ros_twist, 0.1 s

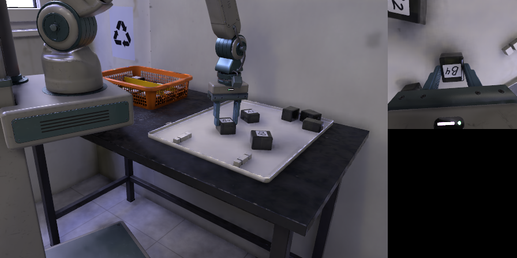R 446 -185 39, 0 0 -100, -93 37 0, 49. Base. Camera -158 -853 379, 54 75 -38, 82 -58 3

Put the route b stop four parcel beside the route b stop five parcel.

twist: {linear: {x: 0.000, y: 0.000, z: 0.117}, angular: {x: 0.00, y: 0.00, z: 0.00}}
gripper: {position: 0.045}
cmd_vel: {linear: {x: 0.000, y: 0.000}, angular: {z: 0.00}}
